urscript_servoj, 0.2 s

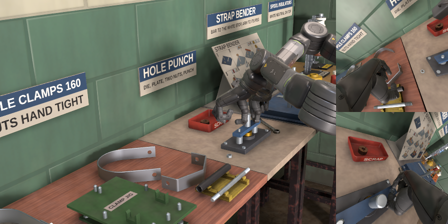R joints 124 14 -115 94 -90 99 -40, 519 -109 59, 0 0 -100, 39 -92 0, 7, tips 18 31 106, 18 62 108, 7 44 66, -9 40 59, -22 40 54. L joints 128 48 -102 109 79 -75 63, 536 191 153, 0 0 -100, -100 0 0, 14, tips 18 -26 106, 17 -67 107, 6 -44 75, -10 -40 66, -21 -39 60. Torso joints 191. Base. Camera 247 1334 606, 37 -87 -33, -92 -38 -4
servoj([2.1669, 0.2494, -2.0106, 1.6457, -1.5680, 1.7361, -0.7050]) # right
rq_move(237) # right
set_thumb([0.018, 0.031, 0.106]) # right
set_index([0.018, 0.062, 0.108]) # right
set_middle([0.007, 0.044, 0.066]) # right
set_ring([-0.009, 0.040, 0.059]) # right
set_little([-0.022, 0.040, 0.054]) # right
servoj([2.2279, 0.8433, -1.7728, 1.9012, 1.3770, -1.3079, 1.0916]) # left
rq_move(217) # left
set_thumb([0.018, -0.026, 0.106]) # left
set_index([0.017, -0.067, 0.107]) # left
set_middle([0.006, -0.044, 0.075]) # left
set_ring([-0.010, -0.040, 0.066]) # left
set_little([-0.021, -0.039, 0.060]) # left
set_torso([0.191])
set_base([0.000, 0.000, 0.0000])

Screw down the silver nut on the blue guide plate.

servoj([2.2010, 0.3943, -2.0110, 1.8628, -1.7928, 1.5167, -1.0699]) # right
rq_move(223) # right
set_thumb([0.017, 0.027, 0.106]) # right
set_index([0.017, 0.066, 0.108]) # right
set_middle([0.007, 0.044, 0.065]) # right
set_ring([-0.010, 0.040, 0.059]) # right
set_little([-0.021, 0.040, 0.053]) # right
servoj([2.2258, 0.8427, -1.7739, 1.8997, 1.3761, -1.3062, 1.0911]) # left
set_thumb([0.017, -0.026, 0.106]) # left
set_middle([0.006, -0.043, 0.074]) # left
set_ring([-0.010, -0.040, 0.065]) # left
set_base([0.000, 0.000, 0.0001])
